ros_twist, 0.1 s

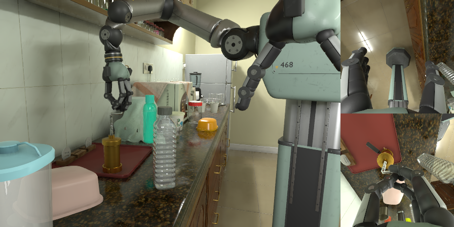R 398 -524 1083, -4 10 -99, -31 94 11, 11, tips 0 -6 144, 23 -9 140, 0 23 148, -23 -6 140. L 585 63 1152, 0 0 -100, 0 -100 0, 126, tips 0 76 145, 23 -74 147, 0 -74 147, -23 -74 147. Base. Camera 964 137 1191, -78 -60 -16, -61 79 1

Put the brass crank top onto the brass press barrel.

right_twist: {linear: {x: 0.069, y: -0.006, z: -0.001}, angular: {x: 0.01, y: 0.00, z: -2.11}}
right_gripper: {position: 0.000}
right_thumb: {thumb_x: 0.000, thumb_y: 0.000, thumb_z: 0.000}
right_index: {index_x: 0.000, index_y: 0.000, index_z: 0.000}
right_middle: {middle_x: 0.000, middle_y: 0.000, middle_z: 0.000}
right_ring: {ring_x: 0.000, ring_y: 0.000, ring_z: 0.000}
left_twist: {linear: {x: 0.000, y: 0.000, z: 0.000}, angular: {x: 0.00, y: 0.00, z: 0.00}}
left_gripper: {position: 0.126}
left_thumb: {thumb_x: 0.000, thumb_y: 0.000, thumb_z: 0.000}
left_index: {index_x: 0.000, index_y: 0.000, index_z: 0.000}
left_middle: {middle_x: 0.000, middle_y: 0.000, middle_z: 0.000}
left_ring: {ring_x: 0.000, ring_y: 0.000, ring_z: 0.000}
cmd_vel: {linear: {x: 0.000, y: 0.000}, angular: {z: 0.00}}
